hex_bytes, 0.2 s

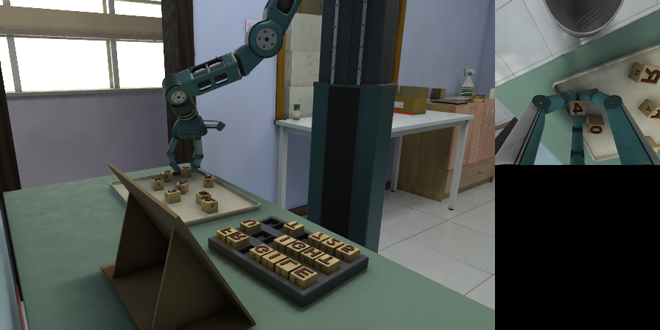R -166 299 1058, 0 100 0, -32 0 -95, 24, tips 0 -11 153, 10 6 153, -33 19 153. Base. Camera 332, 0 27 96, 100 -1 0

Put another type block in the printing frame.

800800800800800800F328008247F77D97EA7F78447D77EA800800800
